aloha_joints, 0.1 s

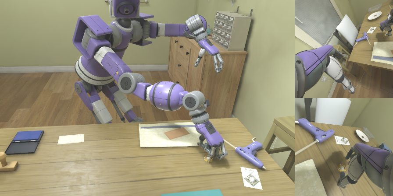R joints 92 8 -19 41 7 -63 22, 755 -219 24, -1 1 -100, 97 -25 -1, 30, tips 16 16 107, 16 78 107, 6 44 74, -10 40 66. L joints 121 43 -71 113 61 -92 65, 554 119 235, 0 0 -100, -100 0 0, 96, tips 15 12 123, 21 -106 124, 4 -106 125, -13 -107 122. Torso joints 329. Camera 949 -899 612, -53 71 -47, 79 61 3
[2.114, 0.744, -1.242, 1.967, 1.064, -1.610, 1.131, 1.00, 0.015, 0.012, 0.123, 0.021, -0.106, 0.124, 0.004, -0.106, 0.125, -0.013, -0.107, 0.122, 1.608, 0.142, -0.323, 0.715, 0.124, -1.107, 0.391, 0.31, 0.016, 0.016, 0.107, 0.016, 0.078, 0.107, 0.006, 0.044, 0.074, -0.010, 0.040, 0.066, 0.329]

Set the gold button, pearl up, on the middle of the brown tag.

[2.114, 0.744, -1.242, 1.967, 1.064, -1.610, 1.131, 1.00, 0.015, 0.012, 0.123, 0.021, -0.106, 0.124, 0.004, -0.106, 0.125, -0.013, -0.107, 0.122, 1.606, 0.141, -0.324, 0.708, 0.122, -1.097, 0.393, 0.31, 0.016, 0.016, 0.107, 0.015, 0.078, 0.108, 0.006, 0.044, 0.075, -0.010, 0.040, 0.066, 0.329]
